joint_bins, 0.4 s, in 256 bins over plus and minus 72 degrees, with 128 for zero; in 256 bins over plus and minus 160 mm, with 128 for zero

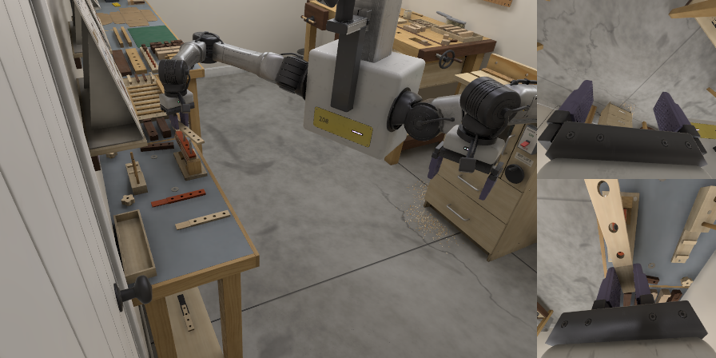R joints 124 85 -117 122 -84 94 138, 378 -437 162, 1 1 -100, 98 -21 0, 23. L joints 10 114 12 123 122 -94 35, 322 410 316, 0 0 -100, 0 -100 0, 94. Torso joints 358. Base. Camera 1080 531 784, -62 -52 -59, -65 76 2

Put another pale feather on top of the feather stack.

126 144 131 129 121 134 133 0 128 128 128 128 128 128 128 255 128 128 128 128
